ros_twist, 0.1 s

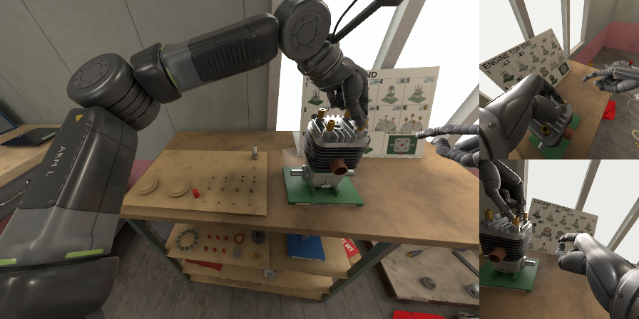R 528 -192 179, 29 49 -82, 92 9 38, 0, tips 33 78 94, 29 110 121, 5 40 64, -10 38 59, -22 37 55. L 548 -52 244, -15 -48 -86, -95 32 -2, 0, tips 17 -38 123, 16 -55 125, 7 -45 63, -10 -43 56, -22 -42 51. Base. Head 25 30. Camera 167 38 411, 68 37 -64, 41 -91 -8

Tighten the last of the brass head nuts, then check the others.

right_twist: {linear: {x: 0.000, y: 0.000, z: 0.000}, angular: {x: 0.00, y: 0.00, z: 0.00}}
right_gripper: {position: 0.000}
right_thumb: {thumb_x: 0.000, thumb_y: 0.000, thumb_z: 0.000}
right_index: {index_x: 0.000, index_y: 0.000, index_z: 0.000}
right_middle: {middle_x: 0.000, middle_y: 0.000, middle_z: 0.000}
right_ring: {ring_x: 0.000, ring_y: 0.000, ring_z: 0.000}
right_little: {little_x: 0.000, little_y: 0.000, little_z: 0.000}
left_twist: {linear: {x: 0.000, y: 0.000, z: 0.000}, angular: {x: 0.00, y: 0.00, z: 0.00}}
left_gripper: {position: 0.000}
left_thumb: {thumb_x: 0.000, thumb_y: 0.000, thumb_z: 0.000}
left_index: {index_x: 0.000, index_y: 0.000, index_z: 0.000}
left_middle: {middle_x: 0.000, middle_y: 0.000, middle_z: 0.000}
left_ring: {ring_x: 0.000, ring_y: 0.000, ring_z: 0.000}
left_little: {little_x: 0.000, little_y: 0.000, little_z: 0.000}
cmd_vel: {linear: {x: 0.000, y: 0.000}, angular: {z: 0.00}}
head: {pan: 0.00, tilt: 0.00}
